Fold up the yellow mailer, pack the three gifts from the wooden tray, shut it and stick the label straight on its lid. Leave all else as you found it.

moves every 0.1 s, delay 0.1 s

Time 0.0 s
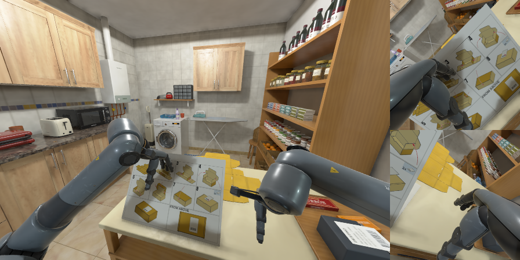C516 R553592327500600500543500590096t517487622i529606624m506607625r482607621e615554252 L469574353500600499457499410096t517513622i529394623m506393625r482393621e402587297 E526515

hold
R500498500 L500498500
R500494500e500494500 L500494500e500494500
R500488500e500488500 L500488500e500488499
R500483500e500482500 L500483499e500483499
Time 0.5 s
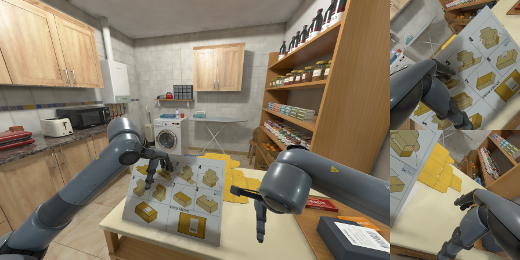C516 R553592327500600500543500590096t517487622i529606624m506607625r482607621e615554252 L469573353500600499457499410096t517513622i529394623m506393625r482393621e402587297 E526515

R500478499e500479500 L500479499e500479500
R500474499e500477500 L500474500e500476502
R500473500e500476500 L500473500e500475503
R500479500e500479500 L500478500e500479501
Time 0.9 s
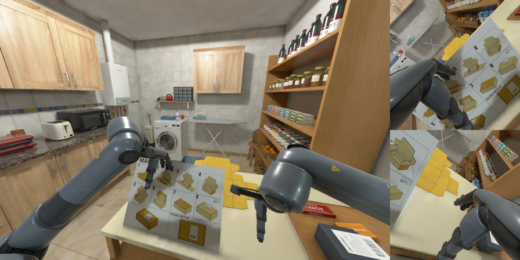C516 R553591327500600500543500590096t517487622i529606624m506607625r482607621e615554252 L469572353500600499457499410096t517513622i529394623m506393625r482393621e402587297 E526515

R500481500e500481500 L500480500e500481500
R500481500e500481500 L500481500e500481500
R500481500e500481500 L500481499e500481500
R500482500e500481500 L500482500e500482499
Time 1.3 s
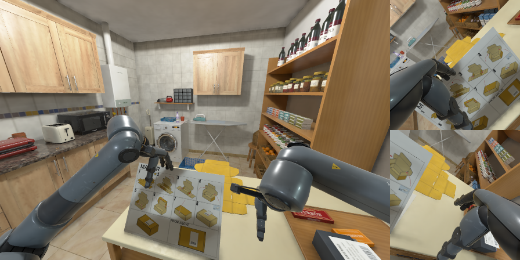C516 R553590327500600500543500590096t517487622i529606624m506607625r482607621e615554252 L469572353500600499457499410096t517513622i529394623m506393625r482393621e402586298 E526515

R500481499e500481500 L500481500e500481499
R500478499e500479500 L500478500e500478500
R500478500e500478500 L500478499e500478500
R500478500e500478500 L500478499e500479500
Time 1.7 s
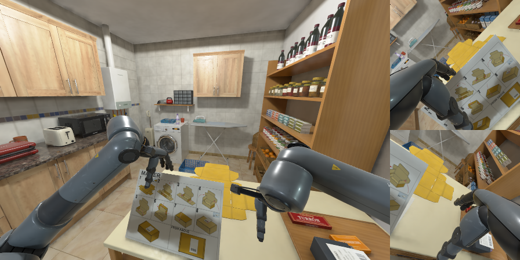C516 R553590327500600500543500590096t517487622i529606624m506607625r482607621e615554252 L469572353500600499457499410096t517513622i529394623m506393625r482393621e402587298 E526515

R500479500e500479500 L500479500e500479500
R500480500e500480500 L500480500e500480500
R500481500e500481500 L500481500e500481500
R500481500e500481500 L500481500e500481500
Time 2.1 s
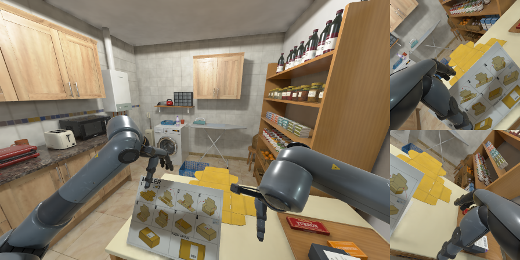C516 R553590327500600500543500590096t517487622i529606624m506607625r482607621e615554252 L469572353500600499457499410096t517513622i529394623m506393625r482393621e402586298 E526515

R500483500e500481500 L500483500e500482499
R500488500e501484500 L500488500e499486497
R500494500 L500494500e499492497
hold
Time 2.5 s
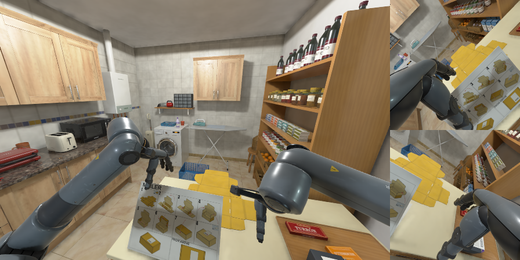C516 R553592327500600500543500590096t517487622i529606624m506607625r482607621e615554252 L469574353500600499457499410096t517513622i529394623m506393625r482393621e402587297 E526515

hold
R500499500
hold
L500499499
E491510
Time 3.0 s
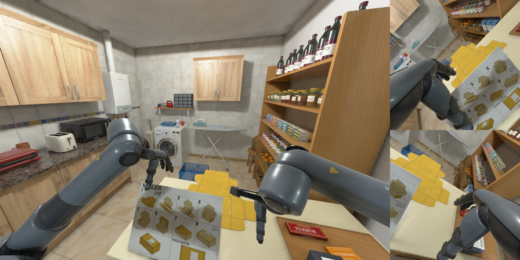C516 R553592327500600500543500590096t517487622i529606623m506607625r482607621e615553252 L469574353500600499457499410096t517513622i529394623m506393625r482393621e402587297 E526515

E468535
E440566
E420587
E419589
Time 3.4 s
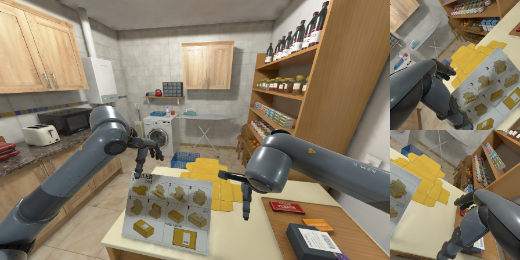C523 R541589332500600500532500595096t517487622i529606623m506607625r482607621e612550265 L455571349500600499467499406096t517513622i529394623m506393625r482393621e394583285 E520522

E438568
hold
hold
hold
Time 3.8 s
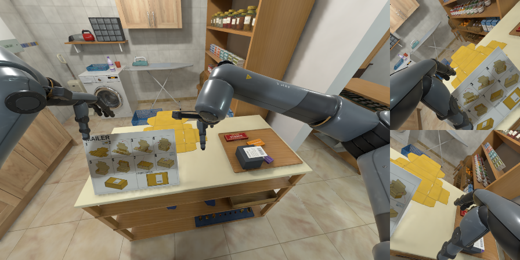C541 R508581341500600500503500600096t517487622i529606624m506607625r482607621e595543298 L421563332500600499496499400096t517513622i529394623m506393625r482393621e382576253 E503541

hold
hold
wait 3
R498501498499500502500
R495503495498501505500
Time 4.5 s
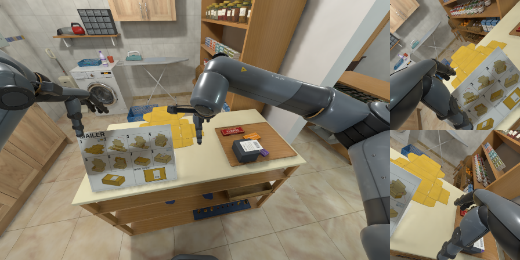C542 R506581342500600500502500600096t517487622i529606623m506607625r482607621e594542300 L419562331500600499498499400096t517513622i529394623m506393625r482393621e381575252 E502542

R493504492496503508500e504501498
R490506488493504511500e503500498
R486507484491505515500e505503497
R483508480489506518500e507506496
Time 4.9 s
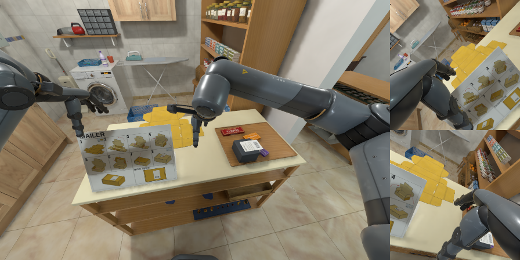C542 R503583338489599494505507600096t517487622i529606623m506607625r482607621e595543299 L419562331500600499498499400096t517513622i529394623m506393625r482393621e381575252 E502542

R481506477486509521500e508504495
R480503474482512523500e510504494
R478500472478514525500e509505494
R477496471474517527500e510507493
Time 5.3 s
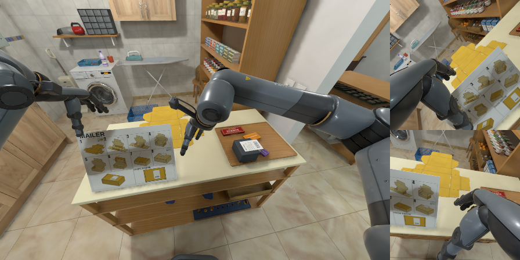C542 R493585327458588477513531594096t517487622i529606623m506607625r482607621e598545297 L419562331500600499498499400096t517513622i529394623m506393625r482393621e381575252 E502542

R477491471471520529500e512509491 Le500499500
R479485474466524529500e514509491
R481480477461527529500e513508490
R483474484456529528500e513507489 Le500500500
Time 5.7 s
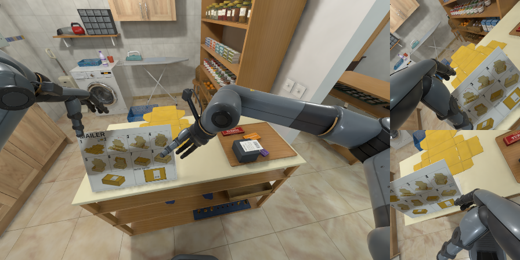C542 R482580314419547466516574565096t517487622i529606623m506607625r482607621e603548294 L419563331500600499498499400096t517513622i529394623m506393625r482393621e381575251 E502542

R486469492451531529500e512509489
R489463503447533530500e513508488
R494457515443534531500e510507490
R499453527441534533500e507508492
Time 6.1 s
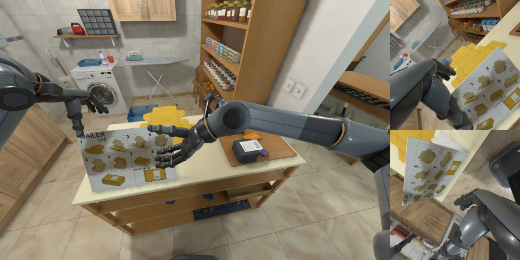C542 R475565312400491498491599494096t517487622i529606623m506607625r482607621e608551289 L419563331500600499498499400096t517513622i529394623m506393625r482393621e381575251 E502542

R505454539442533534500e505508494
R512458547444532534500
R519465552446531534500
R524471554450529534500
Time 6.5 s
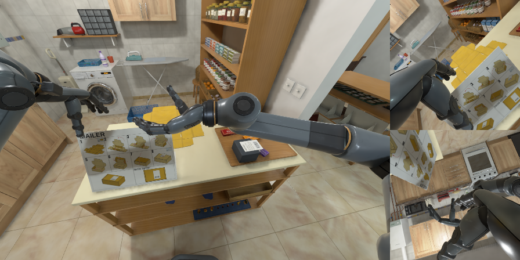C542 R477544330427475563434548442096t517487622i529606623m506607625r482607621e611552287 L419562331500600499498499400096t517513622i529394623m506393625r482393621e381575252 E502542

R527478553454528533500e498507502
R530486549457528531500e494507505
R531495542459527528500e494507505
R531505535461526526500
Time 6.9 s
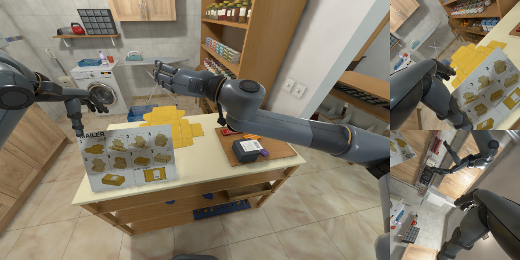C542 R490536354467510594409472471096t517487622i529606623m506607625r482607621e610554287 L419562331500600499498499400096t517513622i529394623m506393625r482393621e381575252 E502542

R530513528462526524500
R529520521464525521500
R526524513466524519500
R523527505467522516500
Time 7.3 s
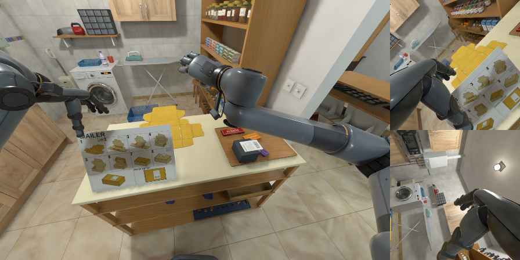C542 R504543367490557582425441532096t517487622i529606623m506607625r482607621e608556289 L419563331500600499498499400096t517513622i529394623m506393625r482393621e381575251 E502542

R521528498469521513500
R518526493472520510500
R515524490475518508500
R513521488478515506500e495503504
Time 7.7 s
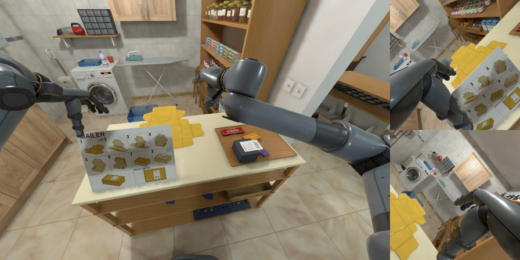C542 R514557366497587549455455577096t517487622i529606623m506607625r482607621e606557291 L419563331500600499498499400096t517513622i529394623m506393625r482393621e381575251 E502542

R512519487481513504500e496503503
R510516487483512502500e496503503
R508512488486510501500
R506509489489508501500
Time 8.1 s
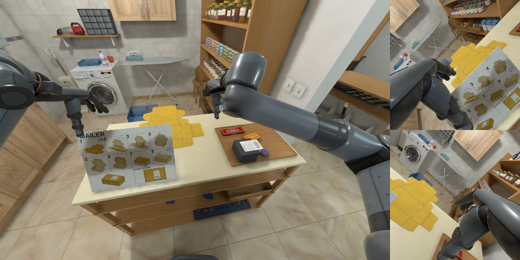C542 R519565359498598522476478595096t517487622i529606623m506607625r482607621e604558292 L419562331500600499498499400096t517513622i529394623m506393625r482393621e381575251 E502542

R504507491492505500500
R503504495495503499500
R502501498
hold
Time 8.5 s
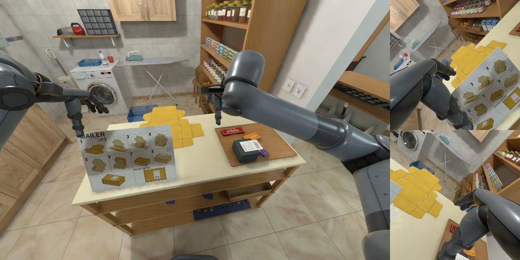C542 R521569355499600509484491598096t517487622i529606623m506607625r482607621e604558293 L419563331500600499498499400096t517513622i529394623m506393625r482393621e381575251 E502542

hold
hold
B500500496
B500500488
B500500477
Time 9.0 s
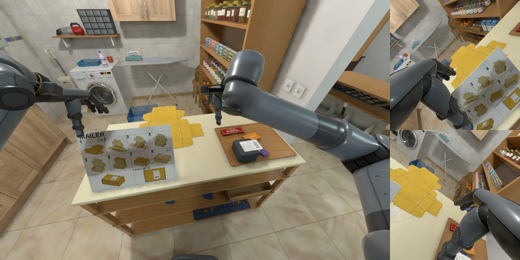C542 R521569355499600509485491598096t517487622i529606623m506607625r482607621e604558293 L419563331500600499498499400096t517513622i529394623m506393625r482393621e381575251 E502542

L502499501 B500500467
R502501500 B500500458
B500500450
R502500499 L501500500 B500500443
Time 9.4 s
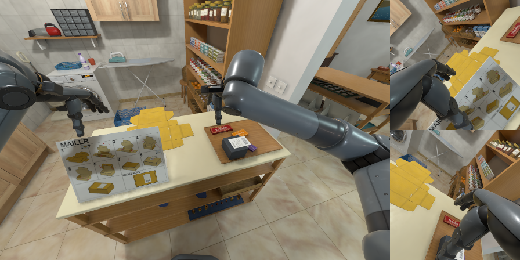C542 R521569355499600509485491598096t517487622i529606623m506607625r482607621e602558294 L419562331500600499498499400096t517513622i529394623m506393625r482393621e381575249 E502542

R501499499500501501500 L501500500 B500500437
B500500432
R501500500 B500500427
B500500423
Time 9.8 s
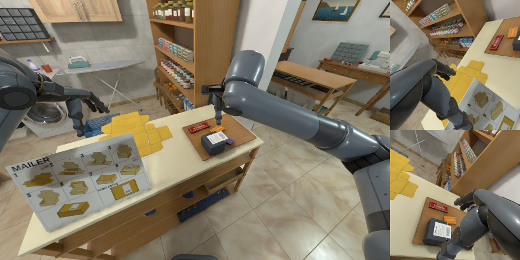C542 R522569355498600509486491599096t517487622i529606623m506607625r482607621e602558295 L419563331500600499498499400096t517513622i529394623m506393625r482393621e380575248 E502542

B500500420
B500500418
B500500419
B500500420
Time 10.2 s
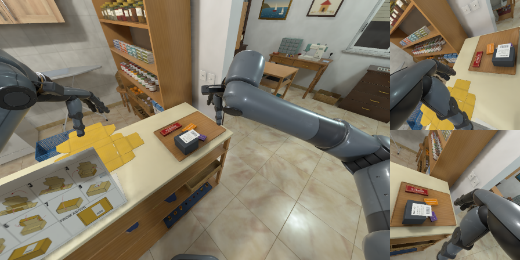C542 R522569355498600509486491599096t517487622i529606623m506607625r482607621e602558295 L419563331500600499498499400096t517513622i529394623m506393625r482393621e380575248 E502542

B500500422
B500500426
B500500430
B500500436
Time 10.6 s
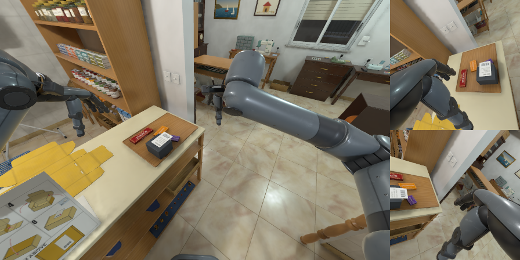C542 R522569355498600509486491599096t517487622i529606623m506607625r482607621e602558295 L419563331500600499498499400096t517513622i529394623m506393625r482393621e380575248 E502542

B500500442
B500500449
B500500458
L499500499 B500500467
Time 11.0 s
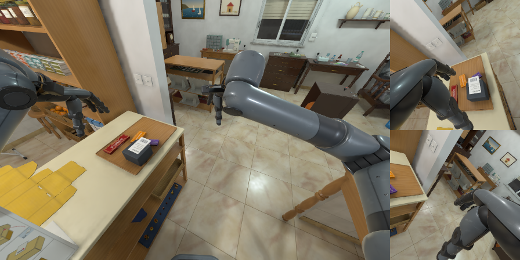C542 R522569355498600509486491599096t517487622i529606623m506607625r482607621e603558294 L419563331500600499498499400096t517513622i529394623m506393625r482393621e380575250 E502542

R498500500 B500500476
B500500485
R498499500 L498500499
B506500500
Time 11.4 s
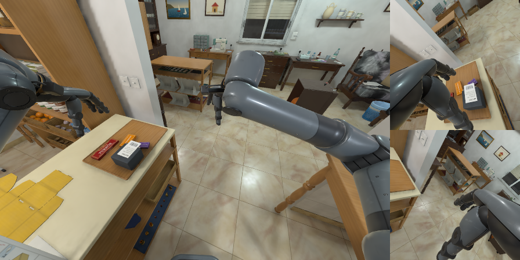C542 R521569355498600509486491599096t517487622i529606623m506607625r482607621e603558293 L419563331500600499498499400096t517513622i529394623m506393625r482393621e381575251 E502542

R499500499 B517500501
R500502502499499500500 B529500501
B539500501
R501503507499500500500 B548500500
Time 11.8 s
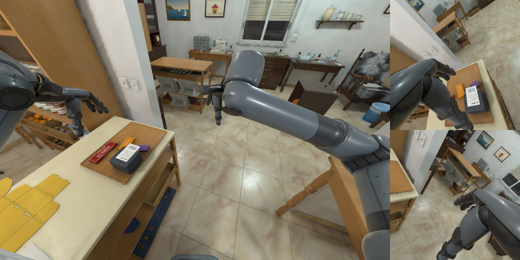C542 R521569355498600509485491598096t517487622i529606623m506607625r482607621e604558292 L419562331500600500498500400096t517513622i529394623m506393625r482393621e381575251 E502542

B555500500
B561500500
B562500501
B561500501
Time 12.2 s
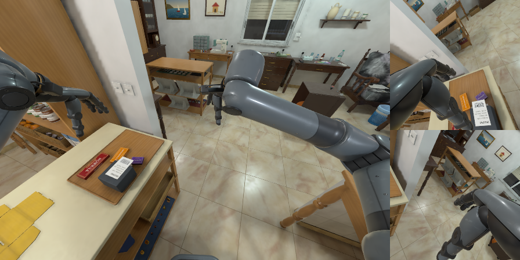C542 R521569355498600509485491598096t517487622i529606623m506607625r482607621e604558289 L419562331500600499498499400096t517513622i529394623m506393625r482393621e381575248 E502542

B558500501
B554500500
B546500500
B537500500
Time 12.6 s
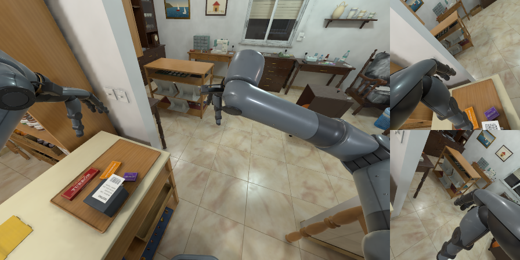C542 R521569355498600508485492599096t517487622i529606623m506607625r482607621e604558289 L419563331500600499498499400096t517513622i529394623m506393625r482393621e381575248 E502542

B527500500
B515500500
B505500501
B500500505
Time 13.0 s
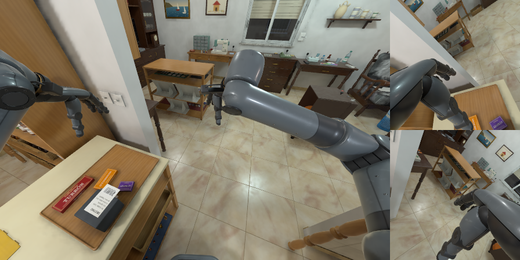C542 R521569355498600508485492599096t517487622i529606623m506607625r482607621e604558291 L419563331500600499498499400096t517513622i529394623m506393625r482393621e381575250 E502542

B499500512
B499500519
B500500525
R498501502 B500500531
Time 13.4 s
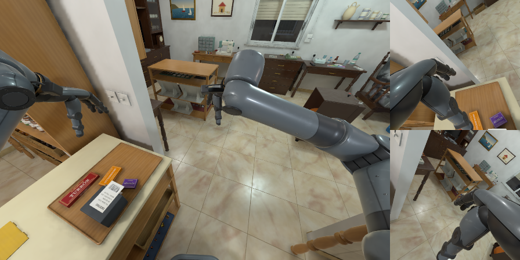C542 R521569355498600509485491598096t517487622i529606623m506607625r482607621e604558292 L419562331500600499498499400096t517513622i529394623m506393625r482393621e381575253 E502542

L499500500 B500500537
B500500541
B500500546
L500500499 B500500552
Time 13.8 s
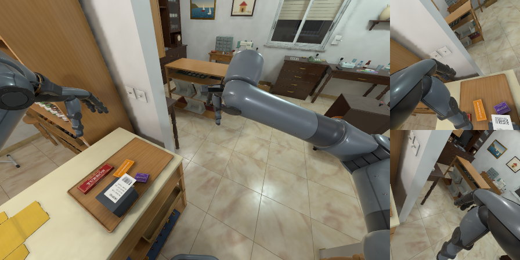C542 R521569355498600508485491598096t517487622i529606623m506607625r482607621e605558291 L419562331500600499498499400096t517513622i529394623m506393625r482393621e382575254 E502542

B500500557
L499500500 B500500561
R499500500 B500500565
B500500570
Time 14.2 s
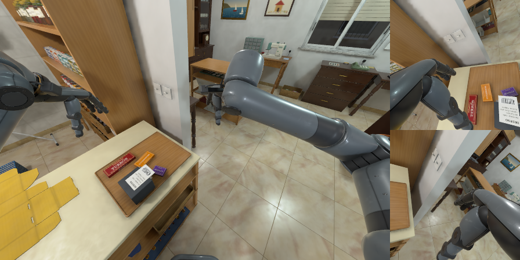C542 R521569355498600508485492598096t517487622i529606623m506607625r482607621e605558290 L419562331500600499498499400096t517513622i529394623m506393625r482393621e382575254 E502542

R499499499 B500500573
L500500499 B500500576
B500500579
B500500582
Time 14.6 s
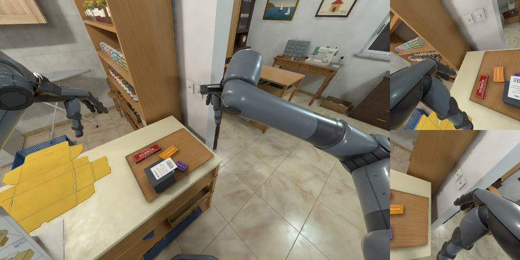C542 R521569355498600508485491598096t517487622i529606623m506607625r482607621e605558290 L419563331500600499498499400096t517513622i529394623m506393625r482393621e382575255 E502542

B500500583
B500500584
B500500585
L500500499 B500500585
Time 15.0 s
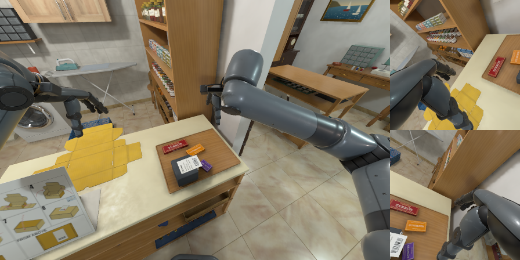C542 R521569355498600508485492598096t517487622i529606623m506607625r482607621e606558289 L419563331500600499498499400096t517513622i529394623m506393625r482393621e382575255 E502542

B500500584
B500500584
B500500584
B500500582
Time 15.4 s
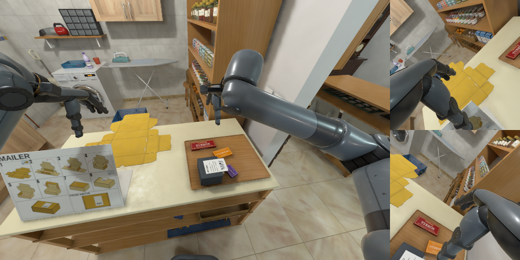C542 R521569355498600508485492598096t517487622i529606623m506607625r482607621e606558289 L419563331500600499498499400096t517513622i529394623m506393625r482393621e382576255 E502542

B500500579
B500500576
B500500573
B500500570
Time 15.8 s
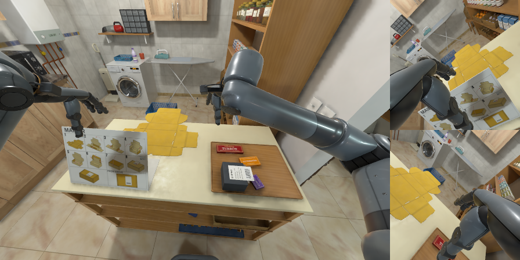C542 R521569355499600508485492598096t517487622i529606623m506607625r482607621e605558290 L419563331500600499498499400096t517513622i529394623m506393625r482393621e382576254 E502542

B500500567
B500500562
B500500557
L501499500 B500500552
